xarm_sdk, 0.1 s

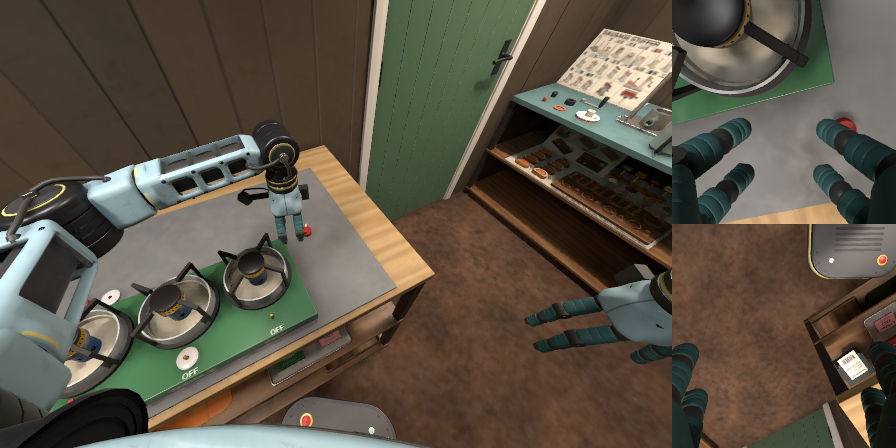R 275 -349 219, -1 0 -100, 0 100 0, 112, tips 19 -66 131, 19 66 131, -19 66 131, -19 -66 131. L 484 157 147, -3 1 -100, 95 32 -2, 43, tips 18 30 132, 19 -30 131, -19 -30 131, -19 30 131. Base. Camera 129 8 611, 63 7 -77, 11 -99 0
right.set_servo_cartesian([274.6, -348.6, 219.1, 180.0, -0.4, 180.0])
right.set_gripper_position(850)
right.move_thumb(18.6, -65.9, 131.1)
right.move_index(18.6, 65.7, 131.2)
right.move_middle(-18.6, 65.7, 131.2)
right.move_ring(-18.6, -65.7, 131.2)
left.set_servo_cartesian([484.3, 156.9, 146.8, -178.9, -1.3, 108.5])
left.set_gripper_position(331)
left.move_thumb(18.3, 29.6, 131.5)
left.move_index(18.6, -30.0, 131.2)
left.move_middle(-18.6, -29.8, 131.3)
left.move_ring(-18.6, 29.9, 130.8)
base.move(0.0, 0.0, 0.0)

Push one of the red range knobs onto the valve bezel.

right.set_servo_cartesian([274.3, -348.6, 219.2, 180.0, -0.3, 180.0])
left.set_servo_cartesian([541.0, 147.4, 113.2, -180.1, -0.3, 126.0])
left.set_gripper_position(332)
left.move_thumb(18.3, 29.8, 131.5)
left.move_index(18.6, -30.2, 131.1)
left.move_middle(-18.6, -30.1, 131.6)
left.move_ring(-18.6, 30.1, 131.6)
base.move(0.0, -0.1, 0.0)
